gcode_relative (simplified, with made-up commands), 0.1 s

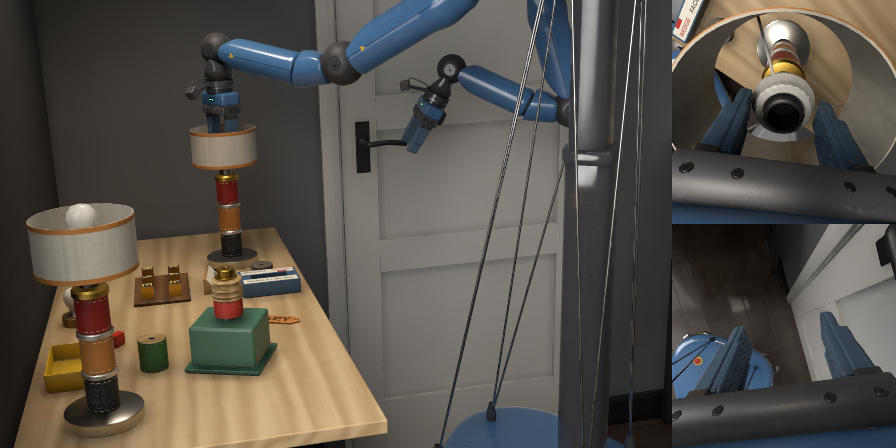R 374 -164 244, 49 9 -87, 49 -85 19, 68. L 710 229 303, 0 0 -100, 90 -44 0, 61. Base. Camera -395 2027 659, 40 -88 -26, -91 -40 -4

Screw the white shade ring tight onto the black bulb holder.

T1 G91 G1 X0.0 Y0.0 Z0.0 A0.0 B0.0 C0.0 S68.3
T2 G91 G1 X0.3 Y-0.1 Z0.2 A0.0 B0.0 C12.0 S61.0
